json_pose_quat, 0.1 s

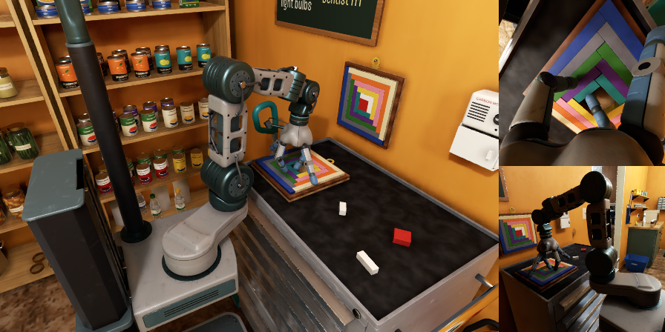R 462 154 1002, -12 -1 -99, 99 4 -12, 28, tips 0 -23 157, 123 0 139, 0 24 157, -123 0 139. Base. Camera -34 -585 1567, 35 77 -54, 90 -43 -2
{"arm": {"position": [0.462, 0.154, 1.002], "rotation": [0.041, -0.691, -0.720, 0.045], "gripper": 0.028, "thumb": [0.000, -0.023, 0.157], "index": [0.123, 0.000, 0.139], "middle": [0.000, 0.024, 0.157], "ring": [-0.123, 0.000, 0.139]}, "base": [0.000, 0.000, 0.000]}

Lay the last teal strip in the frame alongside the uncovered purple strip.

{"arm": {"position": [0.464, 0.154, 1.002], "rotation": [0.042, -0.691, -0.720, 0.046], "gripper": 0.027, "index": [0.123, 0.000, 0.140], "middle": [0.000, 0.023, 0.157], "ring": [-0.123, 0.000, 0.140]}}
